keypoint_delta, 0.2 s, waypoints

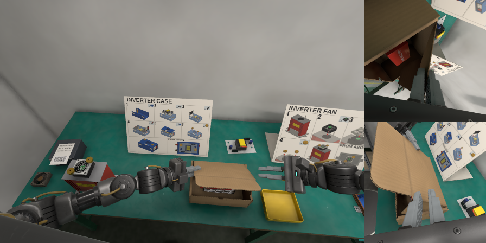R 286 588 278, -75 57 34, 15 -35 92, 12. L 61 658 320, 84 40 38, 7 -76 65, 5. Base. Camera 812, 0 75 66, 100 0 0

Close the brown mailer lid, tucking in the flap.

R480468498503502498505513491 L499512493500494503501489511 B500500500
